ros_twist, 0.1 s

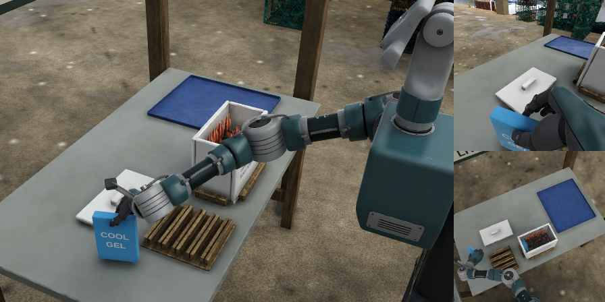R 681 123 164, 50 19 -84, 34 -94 -1, 35, tips 26 28 126, 24 64 124, 4 92 126, -13 91 122, -28 99 105. Base. Camera 77 880 1063, 31 -75 -58, -91 -41 4

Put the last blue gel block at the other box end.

twist: {linear: {x: -0.031, y: -0.128, z: 0.209}, angular: {x: 0.00, y: -0.07, z: -0.17}}
gripper: {position: 0.020}
thumb: {thumb_x: 0.000, thumb_y: 0.000, thumb_z: 0.000}
index: {index_x: 0.000, index_y: 0.000, index_z: 0.000}
middle: {middle_x: 0.000, middle_y: 0.000, middle_z: 0.000}
ring: {ring_x: 0.000, ring_y: 0.000, ring_z: 0.000}
little: {little_x: 0.000, little_y: 0.000, little_z: 0.000}
cmd_vel: {linear: {x: 0.000, y: 0.000}, angular: {z: 0.00}}
